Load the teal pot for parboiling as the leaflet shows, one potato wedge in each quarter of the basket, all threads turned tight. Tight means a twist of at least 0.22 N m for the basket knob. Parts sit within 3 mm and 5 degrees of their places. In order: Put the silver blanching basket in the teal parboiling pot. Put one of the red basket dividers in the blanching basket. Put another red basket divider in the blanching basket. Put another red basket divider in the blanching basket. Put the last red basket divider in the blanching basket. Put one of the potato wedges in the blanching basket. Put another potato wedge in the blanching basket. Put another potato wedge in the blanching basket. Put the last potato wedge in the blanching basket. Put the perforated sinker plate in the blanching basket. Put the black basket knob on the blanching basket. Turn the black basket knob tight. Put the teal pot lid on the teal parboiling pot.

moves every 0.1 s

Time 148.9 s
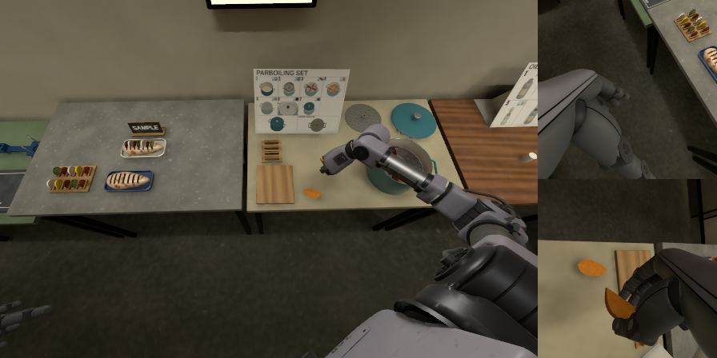C566 R561689348499588548425531441024t515527624i522565626m505565626r488543556l472540550e621622275 L385623232540586532590456507096t515512623i526395624m505394625r484394622l460398603e396556138 E465566

B473447549
B471442553
B470441554
B470440555
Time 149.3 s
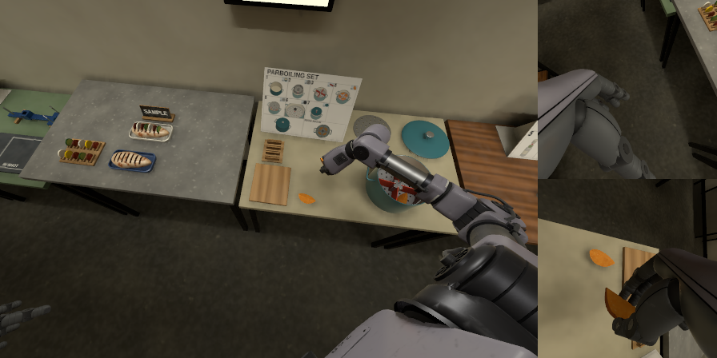C566 R561690348499588548426531441024t515527624i522565626m505565626r488543556l472540550e621624274 L385624231539586533590456507096t515512623i526395624m505394625r484394622l460398603e395558137 E465566

B470440555
B471442553
B473445551
B475450546
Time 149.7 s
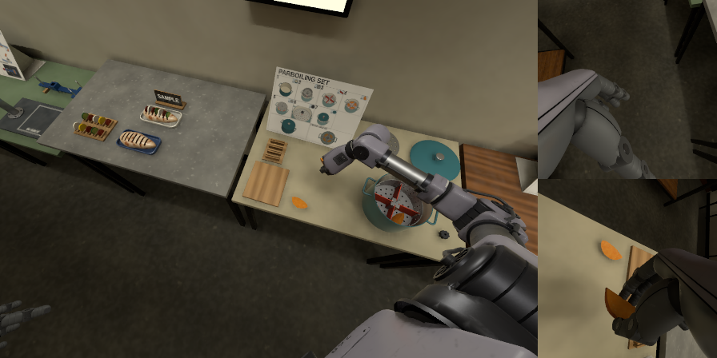C565 R560690355499588548425531442024t515527624i522565626m505565626r488543556l472540550e619623281 L383624240540586532590456506096t515512623i526395624m505394625r484394622l460398603e393558146 E465566

B478457540
B482465533
B486473525
B490482517
